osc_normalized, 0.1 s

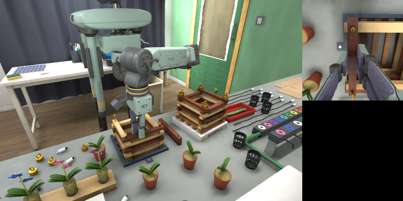R 668 -117 112, 0 0 -100, -100 0 0, 16. Base. Camera 1097 -297 471, -79 41 -46, 47 88 -1

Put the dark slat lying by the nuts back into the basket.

[0.000, 0.000, 0.000, 0.000, 0.000, 0.000, 0.54, 0.000, 0.000, 0.000]
